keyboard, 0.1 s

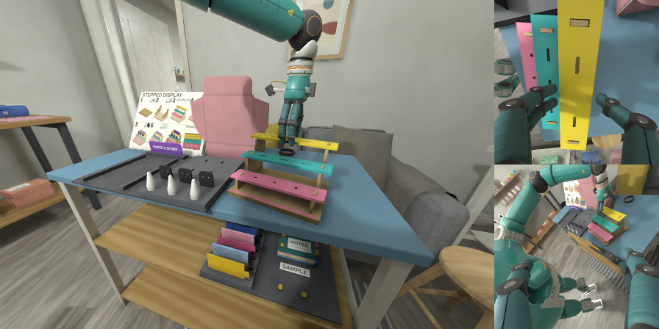R 262 -160 31, -64 55 54, 77 44 46, 126, tips 0 -75 146, 12 74 147, -12 74 147. L 123 109 445, -1 100 -2, 50 2 86, 57, tips 0 37 145, 12 -37 147, -12 -36 147. Base. Head 46 23. Camera 252, 0 40 92, 100 0 0

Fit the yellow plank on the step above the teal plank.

L> a3 r4
